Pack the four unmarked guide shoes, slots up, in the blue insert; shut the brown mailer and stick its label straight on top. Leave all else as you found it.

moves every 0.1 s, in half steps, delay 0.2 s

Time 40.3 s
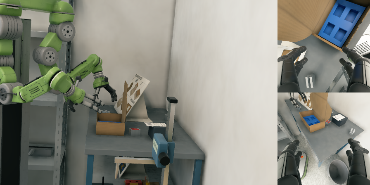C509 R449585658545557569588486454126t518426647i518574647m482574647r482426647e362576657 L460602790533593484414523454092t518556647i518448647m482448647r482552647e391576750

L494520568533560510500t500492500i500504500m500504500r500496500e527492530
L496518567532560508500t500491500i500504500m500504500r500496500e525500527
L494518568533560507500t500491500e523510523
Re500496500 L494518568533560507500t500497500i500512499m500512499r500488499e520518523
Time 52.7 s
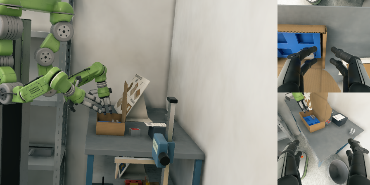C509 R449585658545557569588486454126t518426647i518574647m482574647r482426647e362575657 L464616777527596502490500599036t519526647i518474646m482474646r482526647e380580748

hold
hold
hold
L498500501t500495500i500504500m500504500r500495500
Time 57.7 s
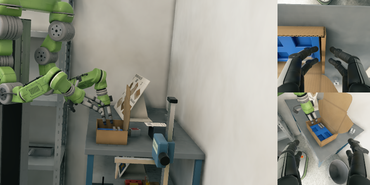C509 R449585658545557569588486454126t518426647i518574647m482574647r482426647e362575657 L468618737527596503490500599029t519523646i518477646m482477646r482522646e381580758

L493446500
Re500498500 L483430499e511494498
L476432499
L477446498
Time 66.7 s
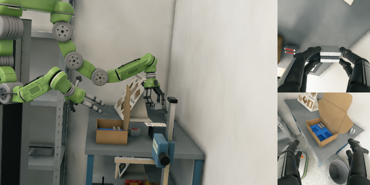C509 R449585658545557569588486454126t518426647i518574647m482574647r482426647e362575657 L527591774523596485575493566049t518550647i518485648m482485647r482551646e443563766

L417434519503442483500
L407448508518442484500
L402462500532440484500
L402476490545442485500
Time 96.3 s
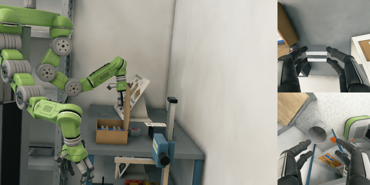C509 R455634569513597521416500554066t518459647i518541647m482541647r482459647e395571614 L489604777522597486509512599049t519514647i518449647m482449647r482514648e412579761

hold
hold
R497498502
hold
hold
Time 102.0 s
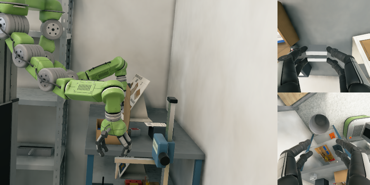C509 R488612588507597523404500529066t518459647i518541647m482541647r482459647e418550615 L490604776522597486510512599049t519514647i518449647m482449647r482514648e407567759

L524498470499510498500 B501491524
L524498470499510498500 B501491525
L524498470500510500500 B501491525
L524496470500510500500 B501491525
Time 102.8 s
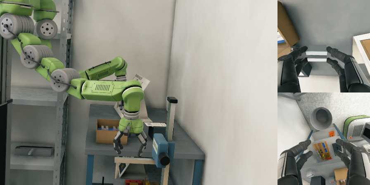C509 R503612600504597524401500516066t518459647i518541647m482541647r482459647e429550618 L490604776522597486510512599049t519514647i518449647m482449647r482514648e406565758

L525496469499510498500 B501491526
L525498469499510498500 B501490526
L525498469500510500500 B502490526
L526496466500512500500 B502490526
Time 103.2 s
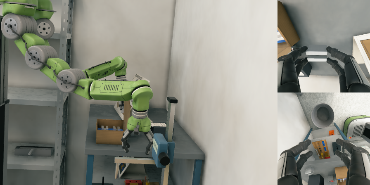C509 R511612609502597524400500508066t518459647i518541647m482541647r482459647e436550620 L490604776522597486510512599049t519514647i518449647m482449647r482514648e406563757

L526498466499512498500 B501490526
L524498467499510498500 B501490526
L522496469500510500500 B501491526
L522496469500510500500 B501491526
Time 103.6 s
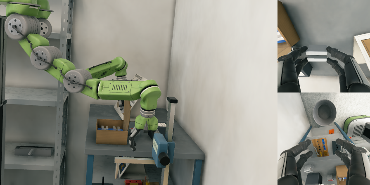C509 R518613617500597525400500500066t518459647i518541647m482541647r482459647e442550623 L490604775522597486510512599049t519514647i518449647m482449647r482514648e406562756

L524498470499510498500 B501491526
L524498470499510498500 B501490525
L525496469500510500500 B501490525
L524496467500510500500 B501491525
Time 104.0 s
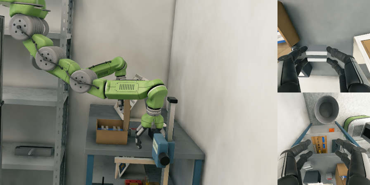C509 R523612626498597524400500492066t518459647i518541647m482541647r482459647e448550626 L490604775522597486510512599049t519514647i518449647m482449647r482514648e406560755

L522496469499510498500 B502491524
L522498471499510498500 B501491524
L523498473500510500500 B501491524
L522498471500510500500 B501492523
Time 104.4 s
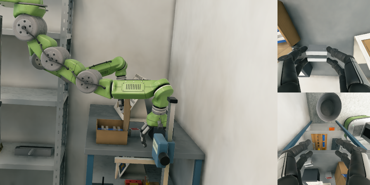C509 R528612634497597524401500486066t518459647i518541647m482541647r482459647e452550628 L490604775522597486511512599049t519514647i518449647m482449647r482514648e406559754

L520496472499508498500 B501492522
L520496472499508498500 B501492522
L520496475500508500500 B501492522
L517498475500508500500 B501492521
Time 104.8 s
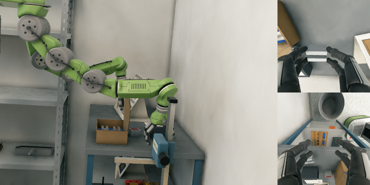C509 R532612642495597524402500479066t518459647i518541647m482541647r482459647e457550632 L490604775522596486511512599049t519514647i518449647m482449647r482514648e406557752

L520496475500508500500 B501492520
L517498475500508500500 B501493519
L518496476499508498500 B501493519
L515498478499508498500 B501493518
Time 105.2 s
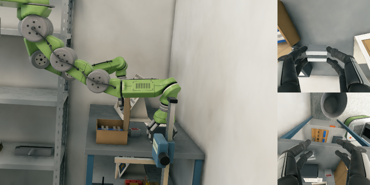C509 R535612651493597524404500473066t518459647i518541647m482541647r482459647e462550636 L490604774522597486511512599049t519514647i518449647m482449647r482514648e407555751

L514496481500506500500 B501493517
L515498478500506500500 B501494516
L513498480500506500500 B501494516
L512496482499506498500 B500495515
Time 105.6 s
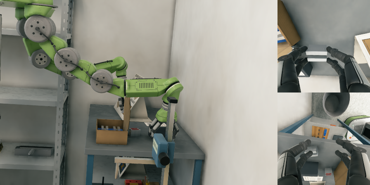C509 R538612658492597523405500468066t518459647i518541647m482541647r482459647e465550639 L491604774522597486510512599049t519514647i518449647m482449647r482514648e407554750

L512496482499506498500 B500495515
L511496483500506500500 B500495514
L507496486500506500500 B501495513
L510496486 B501496511
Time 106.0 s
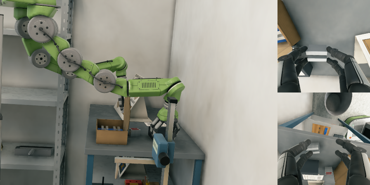C509 R539612663491597523407500464066t518459647i518541647m482541647r482459647e467550641 L490604774522597486511512599049t519514647i518449647m482449647r482514648e407553749

L508498487500504500500 B501496510
L508498487500504500500 B500496510
L505498490500504500500 B500497509
L503496491 B500497508
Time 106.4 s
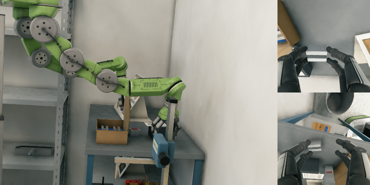C509 R541613668490597523408500461066t518459647i518541647m482541647r482459647e469550644 L491604774522597486511512599049t519514647i518449647m482449647r482514648e408552748

L502496492499502498500 B500497507
L503498493499502498500 B500498506
L503498493500502500500 B501499505
L501496494500502500500 B501499504
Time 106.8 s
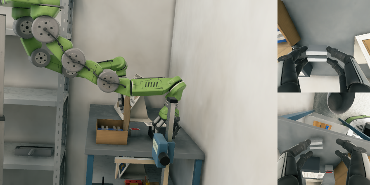C509 R541612670490597522409500459066t518459647i518541647m482541647r482459647e470550645 L490604774522597486510512599049t519514647i518449647m482449647r482514648e407551748

L501496497 B500499503
hold
L496496498
L496496498
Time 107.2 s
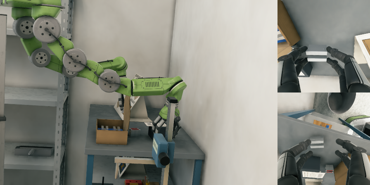C509 R541613672490597522409500458066t518459647i518541647m482541647r482459647e471550646 L491604774522597486510512599049t519514647i518449647m482449647r482514648e408551748

hold
hold
L482496509495484496500
L464492519489464490500
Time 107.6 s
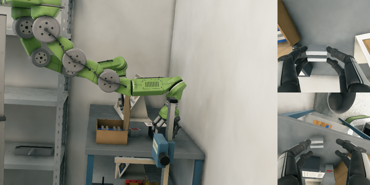C509 R541612672490597522409500458066t518459647i518541647m482541647r482459647e471550646 L490604774522597486510512599049t519514647i518449647m482449647r482514648e408551748

L442490521482446488500
L427486517481436486500
L420482490486442490500
L420480459493456497500
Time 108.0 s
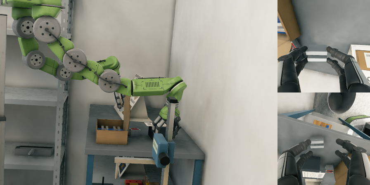C509 R541612672490597522409500458066t518459647i518541647m482541647r482459647e471550646 L481602778535593487477522595049t519514647i518449647m482449647r482514648e394559746

L436482427504482507500
L454484408513504513500
L468486399515516516500
L474490395515520516500
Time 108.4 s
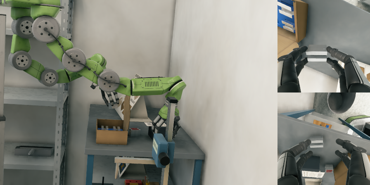C509 R541612672490597522409500458066t518459647i518541647m482541647r482459647e471550646 L467598765535594495461519590049t519514647i518449647m482449647r482514648e380564735

L485494390514522517500
L499500386512522514500
L519508383508520512500
L534516384507516510500
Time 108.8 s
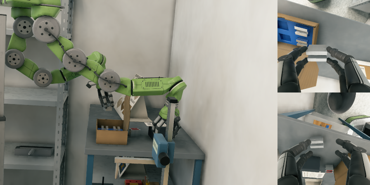C509 R541612672490597522409500458066t518459647i518541647m482541647r482459647e471550646 L464597743525597501472506596049t519514647i518449647m482449647r482514648e378564726

L547518386504514507500
Re501496502 L554522388501514504500e557496470
L552520397499512503500
L545516411499510503500
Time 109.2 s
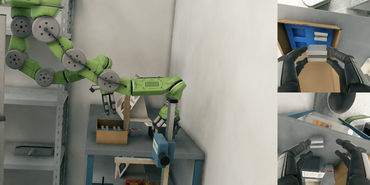C509 R541612672490597522409500458066t518459647i518541647m482541647r482459647e471550646 L473602719519598503482500598049t519514647i518449647m482449647r482514648e387562719

L531512434498508501500
L519506459
L507502481499502498500
hold
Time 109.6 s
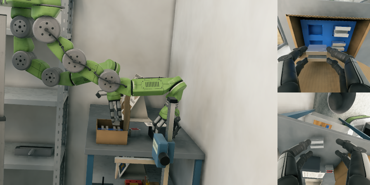C509 R541613672490597522409500458066t518459647i518541647m482541647r482459647e471550646 L481605704517599502487500599049t519514647i518449647m482449647r482514648e395560714

hold
hold
L497498499
hold
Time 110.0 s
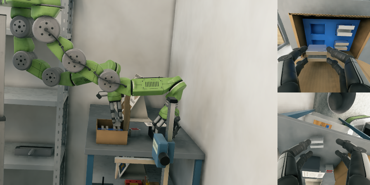C509 R541612672490597522409500458066t518459647i518541647m482541647r482459647e471550646 L481605704518598502488500599049t519514647i518449647m482449647r482514648e395560714

L496498501
L495498503
hold
hold
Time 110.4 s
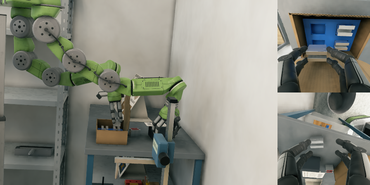C509 R541612672490597522409500458066t518459647i518541647m482541647r482459647e471550646 L481605704518598502488500599049t519514647i518449647m482449647r482514648e395560714

hold
L506516498
L514538496
L513552494
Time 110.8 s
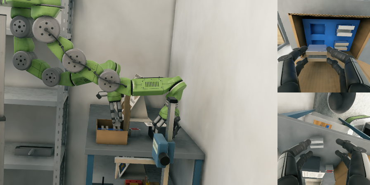C509 R541612672490597522409500458066t518459647i518541647m482541647r482459647e471550646 L481605704518598502488500599049t519514647i518449647m482449647r482514648e395560714

L508556495
L503550498
L498538501
L496528501
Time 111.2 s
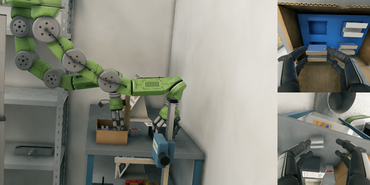C509 R541613672490597522409500458066t518459647i518541647m482541647r482459647e471550646 L484618703517599502488500599049t519514647i518449647m482449647r482514648e397562713

L496524501
L497514499
L498502501500502500500
Lt500499499i500503500m500502499r500498498
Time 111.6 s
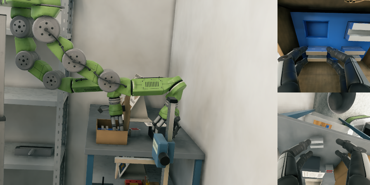C509 R541612672490597522409500458066t518459647i518541647m482541647r482459647e471550646 L484623703517598502488500599049t519514647i518449647m482449647r482514648e397564714

Li500505500m500504499r500499498
Lt500510500i500499501m500499500r500507499
Lt500513499i500497501m500497501r500508500
Lt500512498i500494500m500496501r500510500
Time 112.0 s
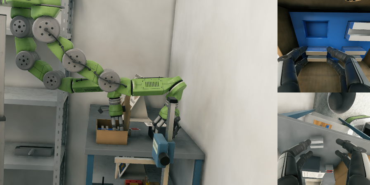C509 R541612672490597522409500458066t518459647i518541647m482541647r482459647e471550646 L484623703517599502489500599052t519516647i518448647m482448646r482516647e397564714

L496500501t500507500i500494500r500505501
Lt500499501i500498499r500500501
Lt500496501i500501500r500498500
Li500503499
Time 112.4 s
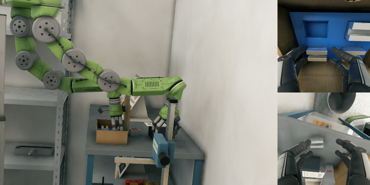C509 R541612672490597522409500458066t518459647i518541647m482541647r482459647e471550646 L484623703517598502488500599069t519528646i518443647m482445647r482524648e397564714

Lt500496500i500502500
Lt500495500i500501500
Lt500495500
hold
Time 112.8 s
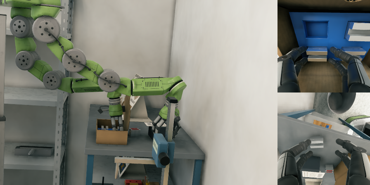C509 R541612672490597522409500458066t518459647i518541647m482541647r482459647e471550646 L484623703517598502489500599062t519523647i518445647m482445647r482522647e397564714

Lt499500500
Lt500504500
L498496501t500507500
L498478501t500509500
L497452502t500504500
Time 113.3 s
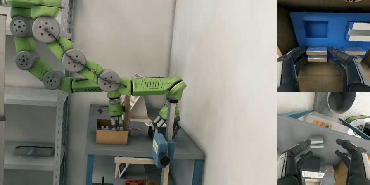C509 R541612672490597522409500458066t518459647i518541647m482541647r482459647e471550646 L484623703517598502489500599060t518521647i518445647m482445647r482522647e397564714

L489426509t500499500i500499500
L480408518500502500500t500496500m500500499r500501499
L466400532501520502500t500496500
L454406547504540502500
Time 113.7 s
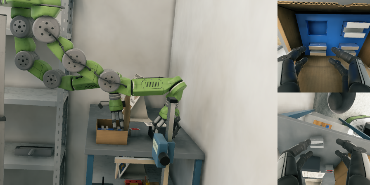C509 R541612672490597522409500458066t518459647i518541647m482541647r482459647e471550646 L483612704518598502489500599065t518526647i518445647m482445647r482522647e396561714

L445424558505558504500
L438440562505570504500
L437450565505576504500
L440452565505576504500
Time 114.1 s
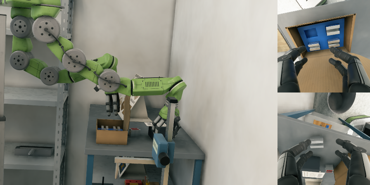C509 R541612672490597522409500458066t518459647i518541647m482541647r482459647e471550646 L474594713517598499520498598062t518523647i518444647m482445646r482523647e389559719

L450452566505576504500
Re503500501 L464452566504576502500e492456524
Re504500499 L490454569503574498500e509446528
Re503500501 L517456570499570496500e532444534
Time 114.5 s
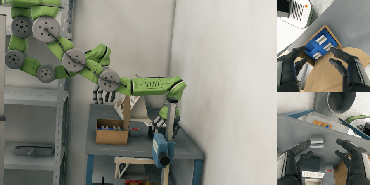C509 R541612672490597522409500458066t518459647i518541647m482541647r482459647e471550646 L463584727514599493568495573062t518523647i518444647m482445646r482523647e384554724

L555460567496560491500e561448542
L585468561494548487500e581456547
L595476550493536486500e583466543
Re503500501 L587482538493526486500e576476539
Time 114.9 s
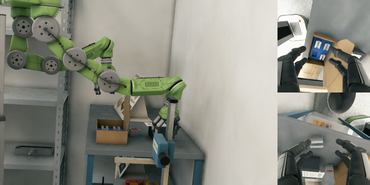C509 R541612672490597522409500458066t518459647i518541647m482541647r482459647e471550646 L470576740514598485594492534062t518523647i518444647m482445646r482523647e395543732

L564486525495516489500
L540490517497508492500
L516494506498504494500
hold
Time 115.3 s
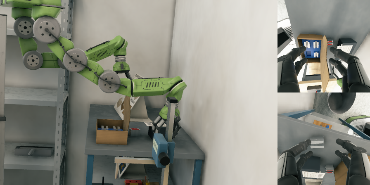C509 R542613672490597522409500458066t518459647i518541647m482541647r482459647e471551646 L486573747516596478598487518062t518523647i518444647m482445646r482523647e406539738

hold
hold
Rt500490500i500490500m500491500r500490500 L498500501
Rt500485500i500489501m500489501r500486500
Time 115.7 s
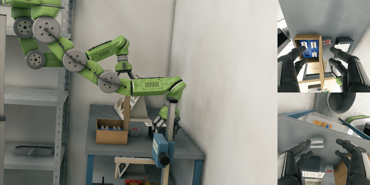C509 R541612672490597522409500458066t518459647i518541647m482541647r482459647e471551646 L489572748518595477598485516062t518523647i518444647m482445646r482523647e408538739

Rt500486500i500489501m500489501r500487500
Ri500489500m500489500r500490500
Ri500489500m500489500
Ri500491499m500491499
